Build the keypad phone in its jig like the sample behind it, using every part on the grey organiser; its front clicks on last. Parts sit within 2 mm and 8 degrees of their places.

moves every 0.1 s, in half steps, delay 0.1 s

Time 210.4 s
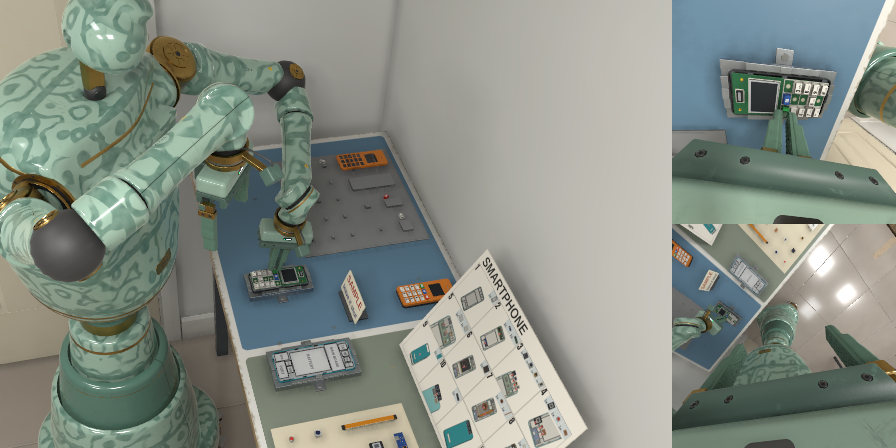C544 R475742500500600500469500405110e431703445 L493859586480598498403480483007e493781654

hold
L502500500501498496500
L500500500502496492500
L500500500504496484500
L498500500504496481500
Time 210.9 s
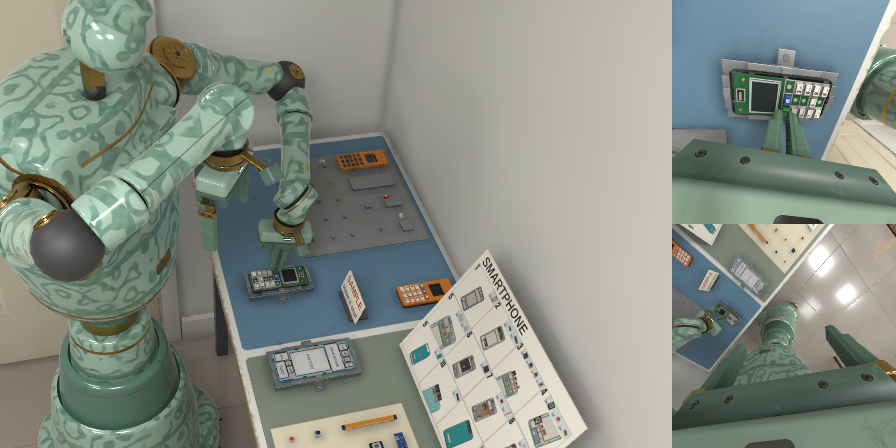C544 R475742500500600500469500405110e431703445 L493859586487599500403487481007e493781654

L498500500504496484500
L500500502502496492500
L499500504501498496500
hold
hold
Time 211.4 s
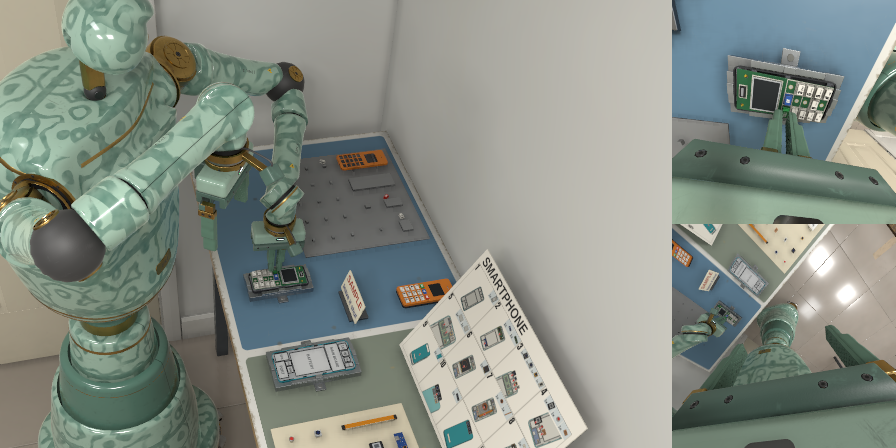C544 R475742500500600500469500405110e431703445 L492860586495600501403495478007e493782654

L500500502500500500505
hold
hold
hold
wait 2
L498492500
